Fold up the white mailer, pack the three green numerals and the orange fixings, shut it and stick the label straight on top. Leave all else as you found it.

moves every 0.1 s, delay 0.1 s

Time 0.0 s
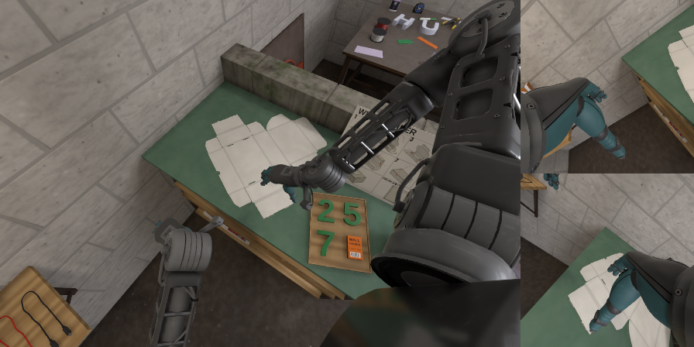C561 R516663323499600500416500555096t515488623i521606624m504606625r487607622e597552338 L447658284500600500584500445096t515512623i521394624m504394625r487393622e454637185 E444561

hold
R500497500 L500497500
R500490500e500490500 L500490500e500491500
R500482500e500482500 L500482500e500482500
R500478500e500478500 L500477501e500477500
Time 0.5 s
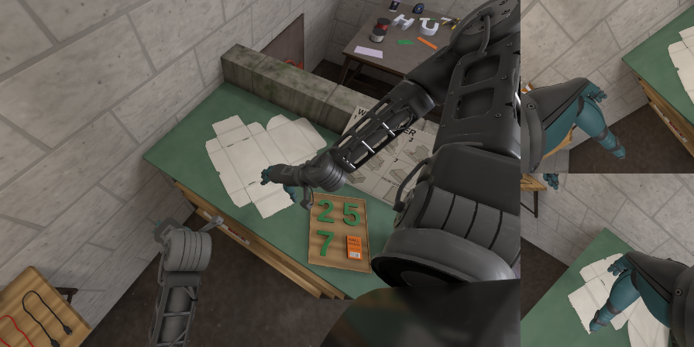C561 R511658324499600500417500556096t515488623i521606624m504606625r487607622e592547339 L442653286500600500583500445096t515512623i521394624m504394625r487393622e448633187 E444561

R500480500e500481500 L500480500e500478500
R500486500e501487500 L500486500e500484499
hold
hold
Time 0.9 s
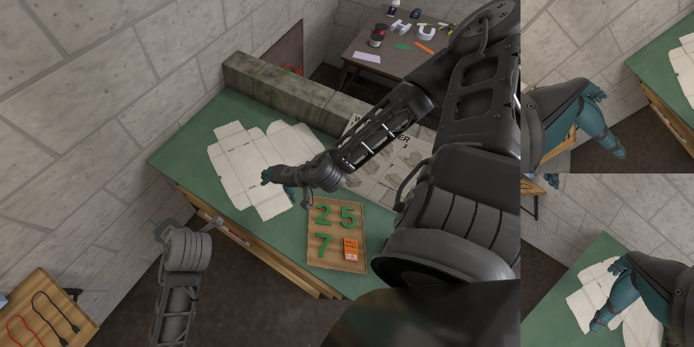C560 R513662326499600500416500554096t515488623i521606624m504606625r487607622e595552342 L445657287500600500584500446096t515512623i521394624m504394625r487393622e452636187 E444561

hold
hold
hold
B500500499
B502500495
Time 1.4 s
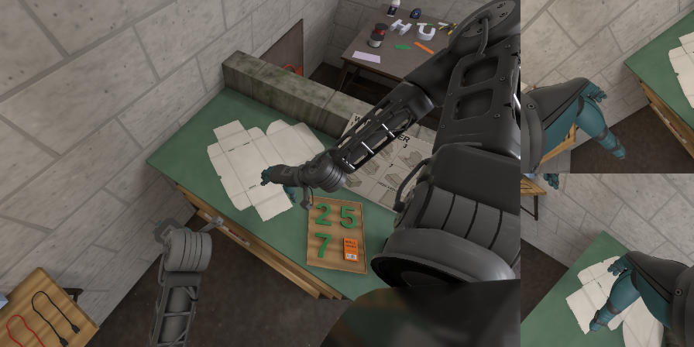C560 R514662326499600500416500554096t515488623i521606624m504606625r487607622e595552342 L445658287500600500584500446096t515512623i521394624m504394625r487393622e452637187 E444561

B505500489
B508500481
B510500474
B513500467
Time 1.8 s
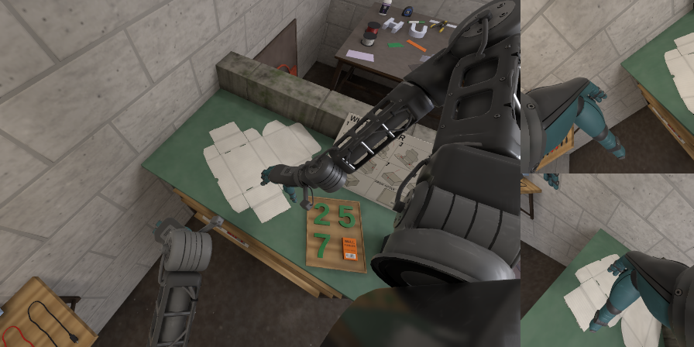C561 R515665320499600500417500556096t515488623i521606624m504606625r487607622e596554334 L446660282500600500583500444096t515512623i521394624m504394625r487393622e451639183 E444561

B516501460
B520502454
B523502448
B526503442
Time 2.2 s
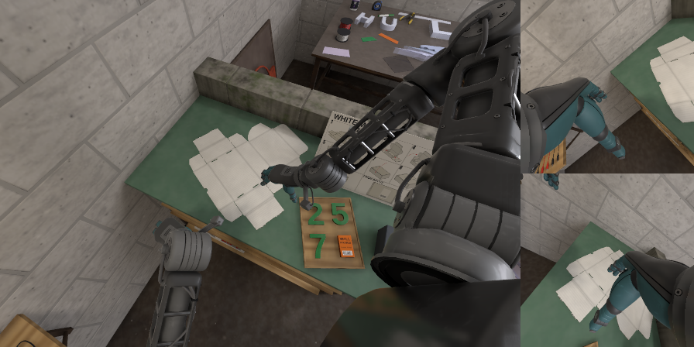C561 R515660324499600500418500557096t515488623i521606624m504606625r487607622e597549338 L446655288500600500583500444096t515512623i521394624m504394625r487393622e450634188 E444561

B528505437
B531508432
B534510427
B536511423
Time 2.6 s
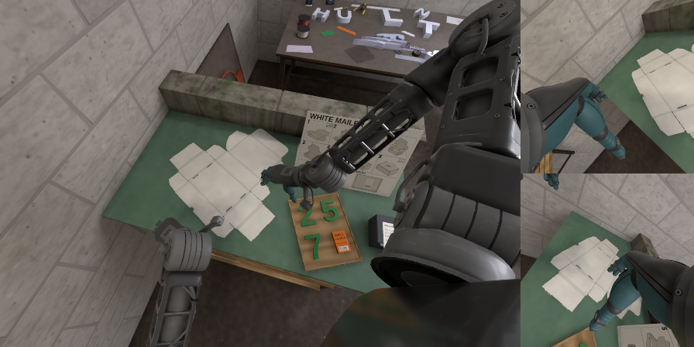C561 R515666324499600500419500558096t515488623i521606624m504606625r487607622e597555337 L445661289500600500581500442096t515512623i521394624m504394625r487393622e447640190 E444561

B538514420
B539518418
B539521415
B539524413
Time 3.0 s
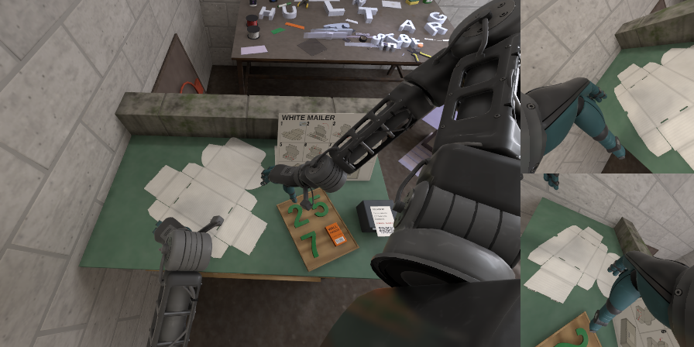C561 R518664327499600499418500557096t515488623i521606624m504606625r487607622e598553342 L448659291500600500582500443096t515512623i521394624m504394625r487393622e455638189 E444561

B539527412
B538530411
B535532411
B532534412
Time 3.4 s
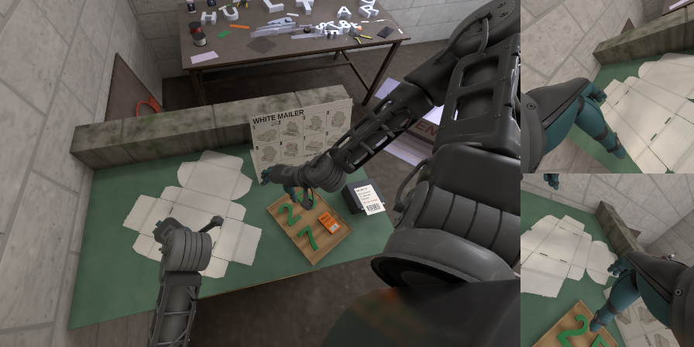C561 R513667326499600500420500560096t515488623i521606624m504606625r487607622e596557337 L442662292500600500580500441096t515512623i521394624m504394625r487393622e443642192 E444561

B530535413
B527536415
B523536417
B520535420
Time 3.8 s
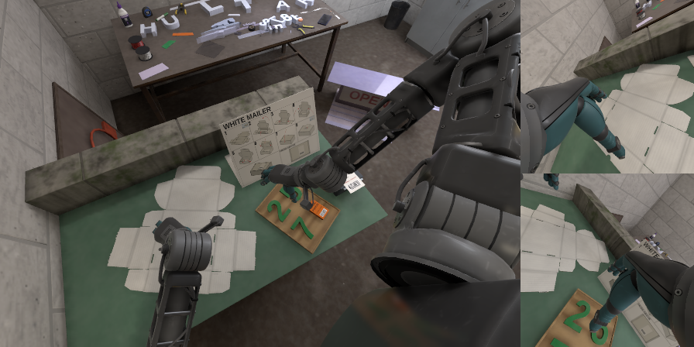C561 R513667319499600500418499558096t515488623i521606624m504606625r487607622e593556334 L443662283500600500582500443096t515512623i521394624m504394625r487393622e449641182 E444561

B517534424
B513533428
B511530432
B509528436
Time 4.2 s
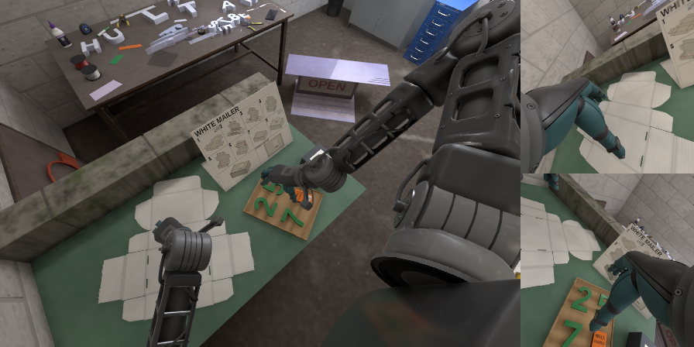C560 R515661324499600499419500558096t515488623i521606624m504606625r487607622e595550340 L445656289500600500582500442096t515512623i521394624m504394625r487393622e450635188 E444561

B506525442
B504522448
B503519454
B502516460
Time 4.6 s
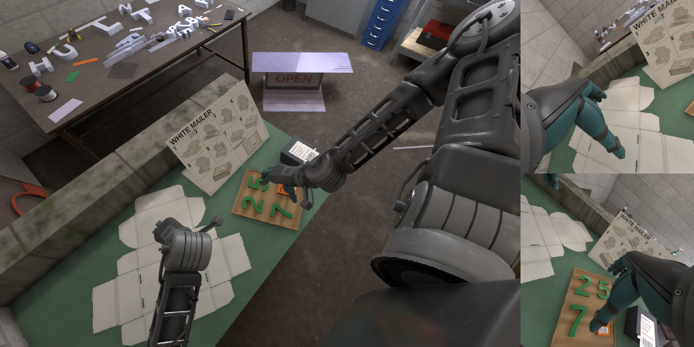C561 R516658326499600500418500557096t515488623i521606624m504606625r487607622e598548339 L446654290500600500582500443096t515512623i521394624m504394625r487393622e450633190 E444561

B501513467
B501511474
B500508481
B500505488
